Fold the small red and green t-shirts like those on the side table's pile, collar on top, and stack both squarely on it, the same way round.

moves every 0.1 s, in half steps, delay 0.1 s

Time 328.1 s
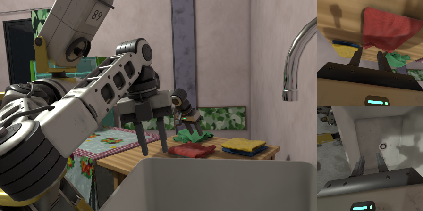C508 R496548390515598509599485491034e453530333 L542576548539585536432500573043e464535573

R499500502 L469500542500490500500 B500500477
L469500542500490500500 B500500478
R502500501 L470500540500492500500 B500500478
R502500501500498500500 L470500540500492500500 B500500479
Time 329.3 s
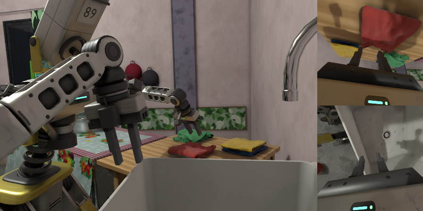C508 R483548376517598506595485473034e431530327 L541576550539585536431501572043e464523575

R502500501 L477500533500494500500 B500500484
R502500501500498500500 L477500533500494500500 B500500485
R502500501 L477500528500494500500 B500500485
R502500501 L478500526502494501500 B500500486
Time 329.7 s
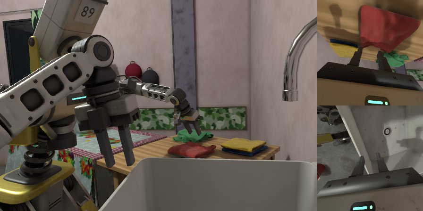C508 R479547372517598505594485469034e425530327 L541576551538585536431501572043e464518575

R502500501 L481500526500494500500 B500500486
R502500501 L481500526500494500500 B500500487
R502500501 L481500526500494500500 B500500488
R503500502 L482500524500494500500 B500500489
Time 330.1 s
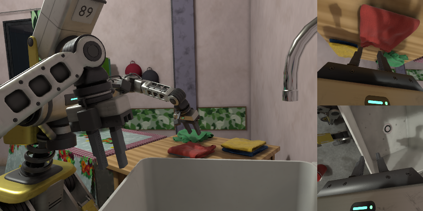C508 R476547370517598504593485466034e420530326 L541576551538585536430500572043e464513574

R502500504500498500500 L483500522500494500500e482490503 B500500489
L484500521e482494503 B500500490
R502500501 L485500519500496500500 B500500491
L487500518500496500500 B500500492
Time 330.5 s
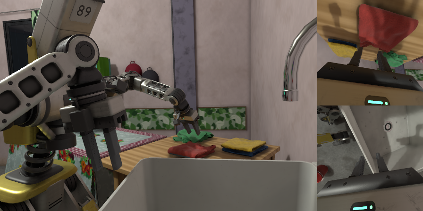C508 R473547368517598504592485463034e416530326 L540576552538585537430500571043e464511573

R502502501 L488502516500496500500 B500500492
R503500502 L488500516500496500500 B500500493
L489500515500496500500 B500500494
R503500502500498500500 L490500513 B500500495
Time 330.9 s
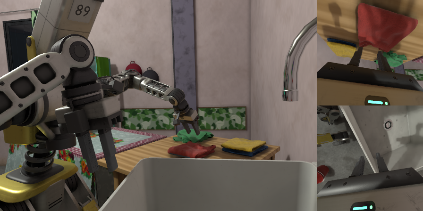C508 R472547367517598504591485461034e414530326 L540576553538585537429500571043e463508573

L490500510500498500500 B500500496
R501500503 L491500508 B500500497
R501500503 L493500508500498500500 B500500498
R502500501 L496500507 B500500498
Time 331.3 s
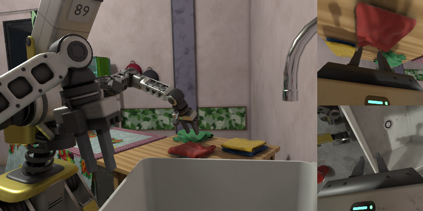C508 R471548367517598504591485461034e413531327 L539576553538585537429501571043e462506572

R502500501 L498500503
R502500501500498500500 L498500503
R503500502 L497500505500498500500
hold
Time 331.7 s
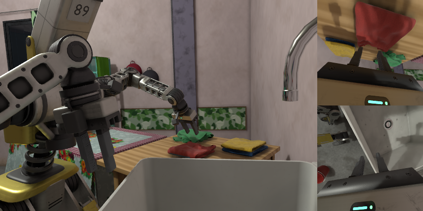C508 R471548367517598504591485461034e413531327 L538576554537585537429501570043e462506572

L500500500
hold
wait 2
L512504495
L522510490
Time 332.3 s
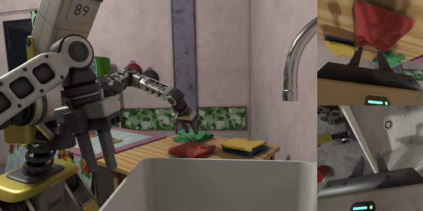C508 R472548367517598504591485461034e413531327 L538576554537585537428501570043e462506572

L526512487503502499500
L525512489503502499503
L524514491501502498500
L521516491
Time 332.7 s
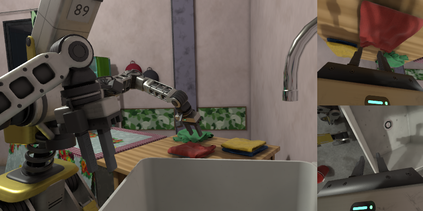C508 R472548367517598504591485461034e413531327 L543579552538584538429500570047e467510572

L518516492501502498500
L517516494
L516518496
L514520496
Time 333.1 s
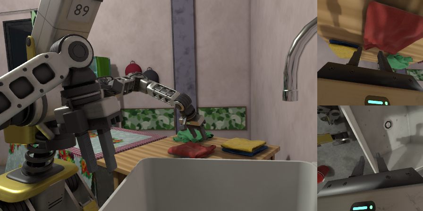C508 R472548367517598504591485461034e413531327 L547582550539584538430500571046e471513570

L513522498
L510522499
L509524501
L509524501
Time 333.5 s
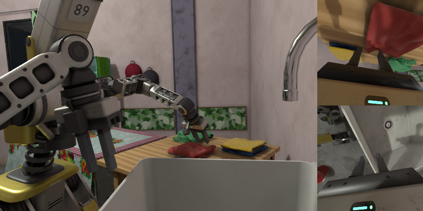C508 R472548367517598504591485461034e413531327 L550587550539584538430500571046e475516569

hold
L503504499
L500500500
hold
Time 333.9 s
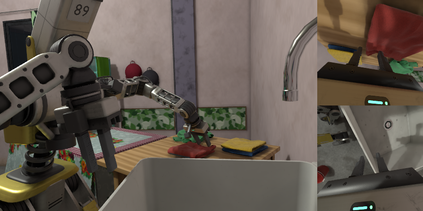C508 R472548367517598504591485461034e413531327 L552590550539584538430500571046e476517569

L500500500502500501500
L500508500
L500518500502500501500
L500522500503500502500
L500520500
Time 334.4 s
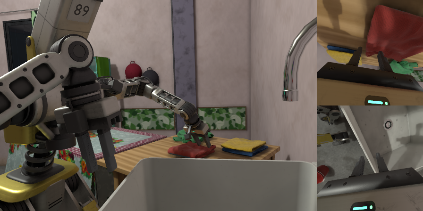C508 R472548367517598504591485461034e413531327 L552592550539584539430499571046e477518568

L499518502502500504500
L500516500
L500514500502500501500
L500514500
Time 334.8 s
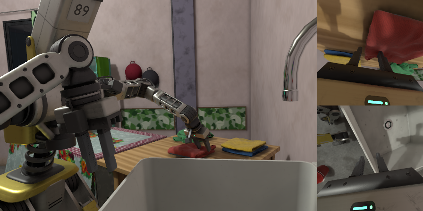C508 R472548367517598504591485461034e413531327 L552596550537584540430496571046e479520567

L498512499
L500512500
L500510500
L500510500
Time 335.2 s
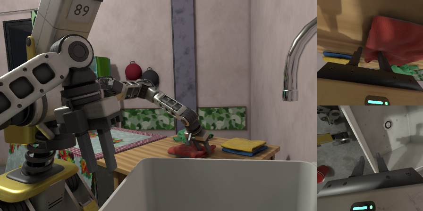C508 R472548367517598504591485461034e413531327 L551599550537583541430496571046e480521567

hold
hold
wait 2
L500502500
L500504500
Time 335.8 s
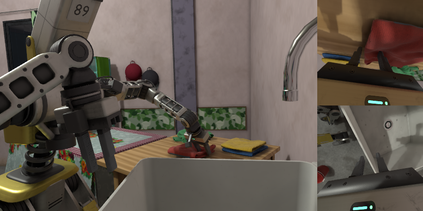C508 R472548367517598504591485461034e413531327 L551600550537583541430496571047e480522567

hold
L500504500
L500506500
hold
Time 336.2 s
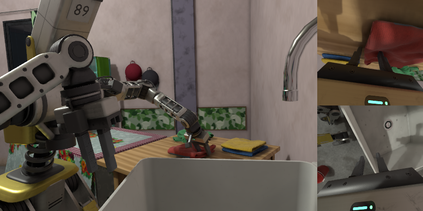C508 R472548367517598504591485461034e413531327 L551600550537583541430496571047e480522567

hold
L501506498
hold
L500506500
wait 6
L499506502
L496508502497500501494
L495508504
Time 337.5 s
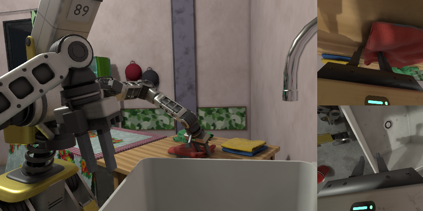C508 R471548367517598504591485461034e413531327 L551601550537583541430496571046e480522567

L494506506500500500494
L494506506
L494508506499500502495
L494508506
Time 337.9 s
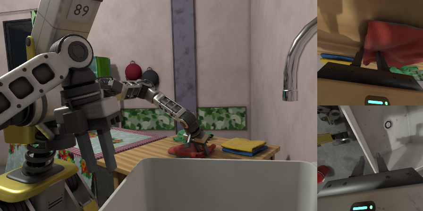C508 R471548367517598504591485461034e413531327 L550601551537583542430496571031e480521567

L494508506498500499494
L493508508
L494508506499500502495
L494510506
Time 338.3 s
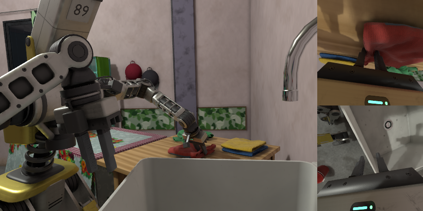C508 R471548367517598504591485461034e413531327 L549601552537583541430496571021e479520568

L494508506499500502494
L492508507
L494510506499500502492
L495508504499500502493
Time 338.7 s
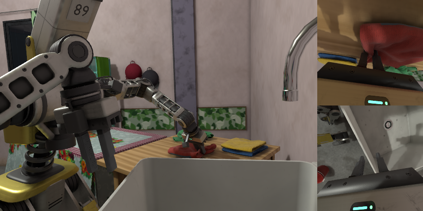C508 R471548367517598504591485461034e413531327 L549601553537583541430496571007e478520568

L495510504499500502495
hold
L496508502
hold
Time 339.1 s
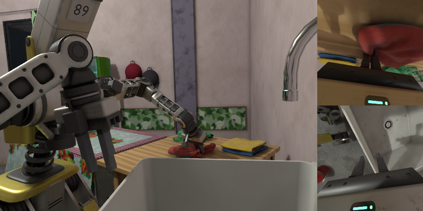C508 R471548367517598504591485461034e413531327 L549601553538583540430497572005e478519568

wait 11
L499496502500500500500
L496490502498498499500
L498482503
L498476503
L499474502498500499500
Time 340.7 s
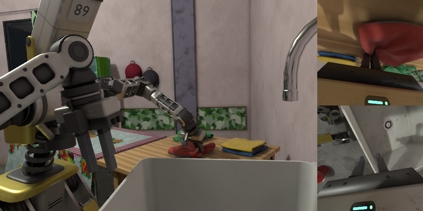C508 R472548367517598504591485461034e413531327 L548598553538584540430498571005e476518569

L498474503497500498500
L496474502
L496472502
L496472502
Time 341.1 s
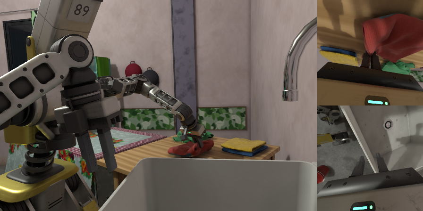C508 R472548367517598504591485461034e413531327 L547593554538584539430499571005e473514570

L496470507
L493470508
L493470508
L492468507
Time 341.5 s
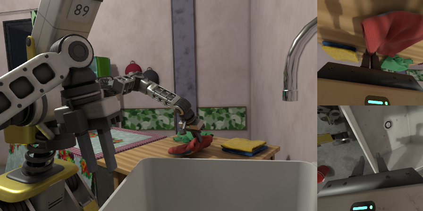C508 R472548367517598504591485461034e413531327 L546586555538584539430499571005e470511571

L492470507
L495480504
hold
hold
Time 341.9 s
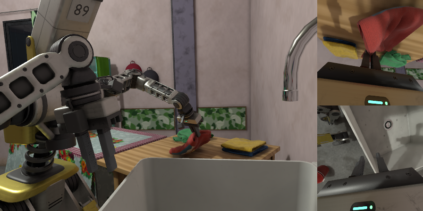C508 R472548367517598504591485461034e413531327 L545580556538584539430500571005e467508571

hold
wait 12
L499498502
L493488508
L489476512
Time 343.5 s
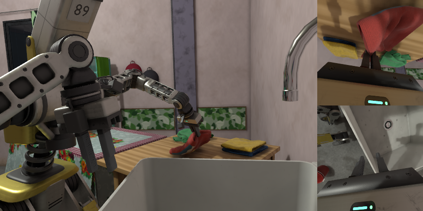C508 R472548367517598504591485461034e413531327 L545580556538584539430499571005e467508571

L485472514
L485474514
L486474513
L487474511
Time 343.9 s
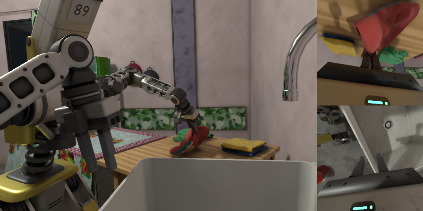C508 R472548367517598504591485461034e413531327 L542575559538584539430499571005e462504572

L489476512
L489478512
L489480512
L489480512499500497500
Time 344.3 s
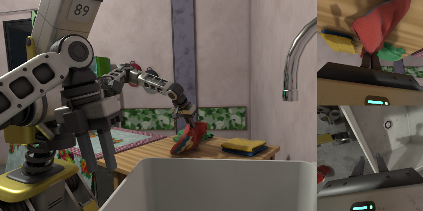C508 R472548367517598504591485461034e413531327 L539569562538584539430499571005e456500572

L490480510498500496500
L490482510
L491482508497500498500
L491484508
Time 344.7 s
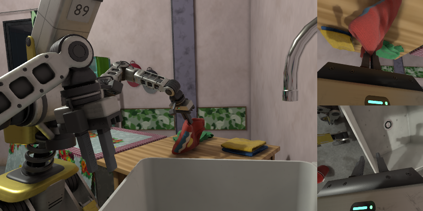C508 R472548367517598504591485461034e413531327 L537566564540584538430501571005e452498572

L491484508497498498500
L493486508
L495492504499500497500
hold
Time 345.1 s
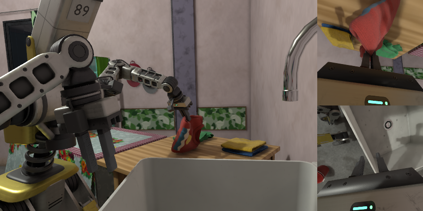C508 R472548367517598504591485461034e413531327 L535562566541584536429504571005e448496572

L500500500
Le501508503
hold
hold
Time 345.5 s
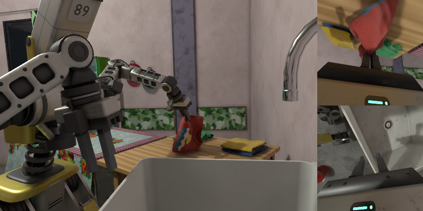C508 R472548367517598504591485461034e413531327 L535562566541584536429505571005e447496572

hold
hold
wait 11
L502488501
L503476499498500499500
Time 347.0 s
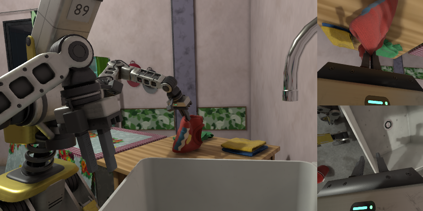C508 R472548367517598504591485461034e413531327 L535562566541584536429505571005e447497572

L505472499
L510474499498502499500
L513476498499502497500
L513478498499500497500
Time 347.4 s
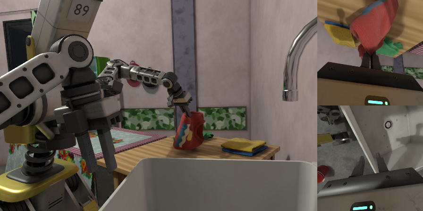C508 R472548367517598504591485461034e413531327 L536557566542584535430506571005e447496572

L513482498
L514488499497500498500
L517490498
L521490496498500496500
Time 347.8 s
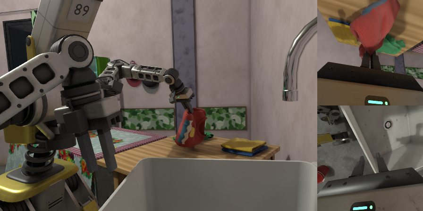C508 R472548367517598504591485461034e413531327 L539553566543584534430508571005e448497572

L525492496498500496500
L529492498498500496500
L533494496498500496500
L536494493498498496500
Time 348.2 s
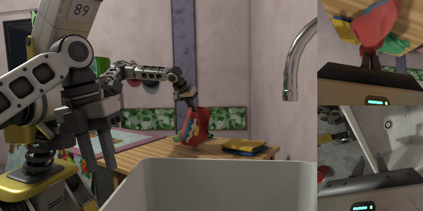C508 R472548367517598504591485461034e413531327 L544551565545583532430510571005e452499572

L540494495498498496500
L542494494498500496500
L545496494498500496500
L547496495498500496500
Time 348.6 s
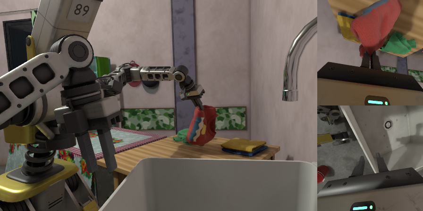C508 R472548367517598504591485461034e413531327 L553550564547583531430513570005e460503572

L547496495496500495500
L548494493
L548496493498498496500
L550496494498498496500
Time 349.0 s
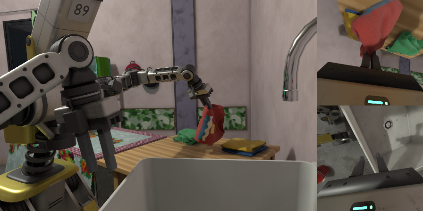C508 R472548367517598504591485461034e413531327 L563549562548583529430517570005e469509571

L548498493498500496500
L548498493498500496500
L545498494498500496500
L543498493496500495500
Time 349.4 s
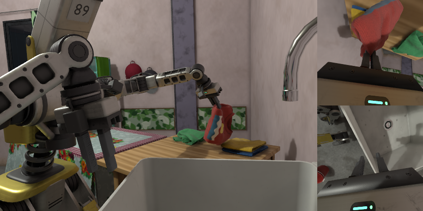C508 R472548367517598504591485461034e413531327 L573549561550582528430519569005e479517568

L543498493496498495500
L543498493496498495500
L544500491496500495500
L546500492497500494500
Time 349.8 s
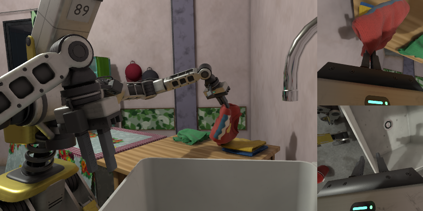C508 R472548367517598504591485461034e413531327 L583548559552582525430523567005e487523563

L549502491495498493500
L549500491495498493500
L547500490496500495500
L547500490496500495500
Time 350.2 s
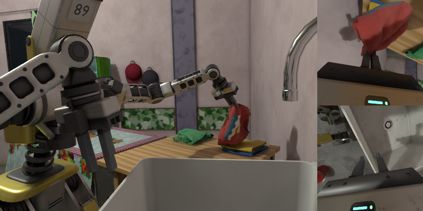C508 R472548367517598504591485461034e413531327 L595549557555580523431529566005e498528553

L544502491495500493500
L542502492495500493500
L536502493494498494500
L535502492496498495500
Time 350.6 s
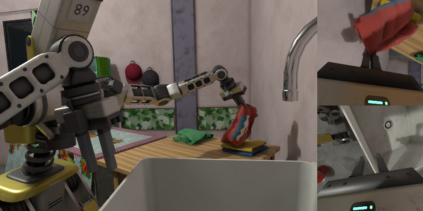C508 R472548367517598504591485461034e413531327 L603549555558579520432534565005e503529548

L529502494497500494500
L524502495497500494500
L516502496496498495500
L516502493
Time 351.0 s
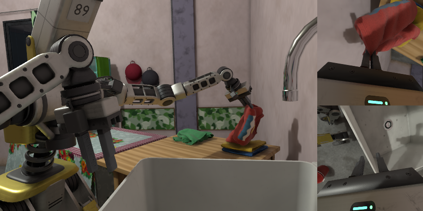C508 R472548367517598504591485461034e413531327 L610550554561577518433538563005e507528542

L515502495498500496500
L514502496498500496500
L511504497497500498500
L509502496497500498500
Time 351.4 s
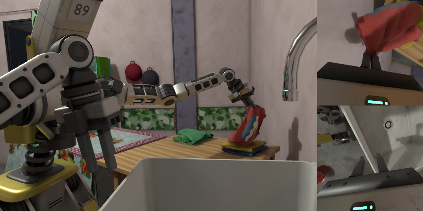C508 R472548367517598504591485461034e413531327 L612550553562576517433541562005e509528539

L508502498498500496500
L505504499498500496500
hold
hold
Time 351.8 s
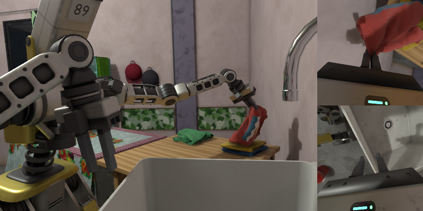C508 R472548367517598504591485461034e413531327 L614551552564576515434543562005e509528538

hold
hold
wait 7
L500490500
L499480502500500500500
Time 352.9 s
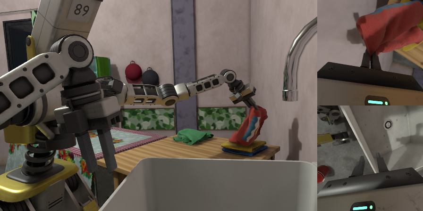C508 R472548367517598504591485461034e413531327 L614551552564576515434543562005e509528538

L499474502
L499476502502500501500
L499476502
L499476502501500503500
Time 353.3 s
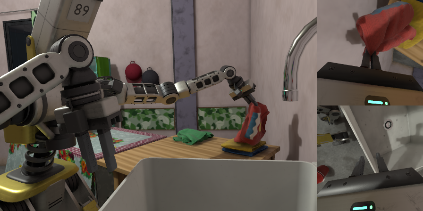C508 R472548367517598504591485461034e413531327 L614547553563576516434543562005e510525537

L498476503
L499474502
L499476502
L499478502502500501500
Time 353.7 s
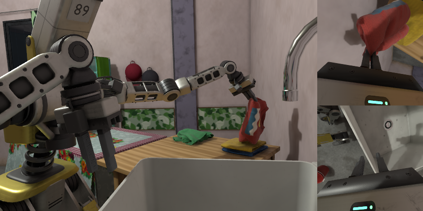C508 R472548367517598504591485461034e413531327 L614541553562576516433541562005e511522536

L500486500
L500494500
hold
hold
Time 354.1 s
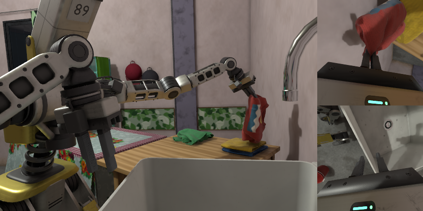C508 R472548367517598504591485461034e413531327 L614538553562577517433540563005e512520535

hold
hold
hold
hold
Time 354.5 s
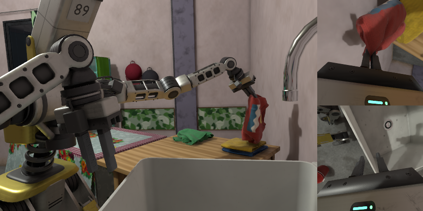C508 R472548367517598504591485461034e413531327 L614538553562577517433540563005e512520535

hold
hold
hold
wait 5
L497484498501504498500
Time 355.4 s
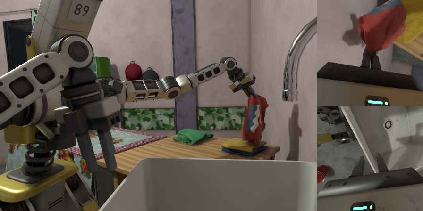C508 R472548367517598504591485461034e413531327 L614538553562577517433540563005e512520535

L492468498503508499500
L488464497503508499500
L487472495503508499500
L481486493506514501500
